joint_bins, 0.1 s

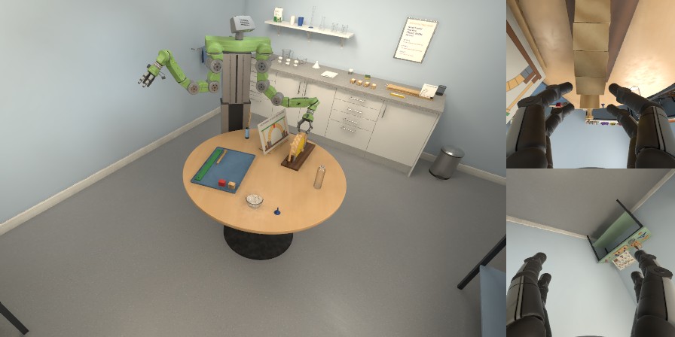R joints 70 8 74 70 129 137 68, 268 -712 565, 24 -66 -71, 94 -3 34, 126, tips 18 -74 147, 18 74 147, -18 74 147, -18 -74 147. L joints 63 3 40 59 92 -135 -131, 413 501 210, 50 -41 -76, 63 78 0, 53, tips 18 34 147, 18 -35 147, -18 -34 146, -18 34 146. Torso joints 809. Base. Camera 2306 -318 1332, -77 17 -61, 17 98 6

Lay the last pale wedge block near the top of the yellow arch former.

128 128 128 128 128 128 128 255 128 128 128 128 128 128 128 128 128 128 128 128 128 126 137 127 133 120 139 104 128 128 128 128 129 128 128 128 129 128 128 129 128 128 128 128
